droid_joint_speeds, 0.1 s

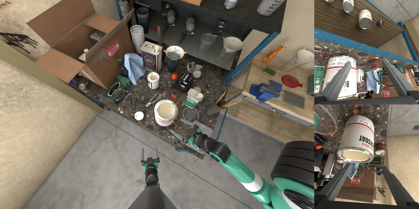R joints -1 -46 141 -1 -45 1, 228 -199 274, 76 0 -65, 0 100 0, 80. L joints -36 -19 89 -1 -22 1, 260 14 105, 60 -43 -68, 58 81 0, 80. Torso joints 583. Base. Head -45 69. Camera 239 -40 893, 25 -26 -93, -71 -70 0

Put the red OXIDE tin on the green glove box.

[0.10, 0.02, 0.00, 0.10, -0.01, -0.14, 0.00, -0.01, 0.02, -0.02, -0.03, 0.00, 0.03, 0.00, 0.000, 0.109, 0.189, -0.53, 0.00, 0.00]
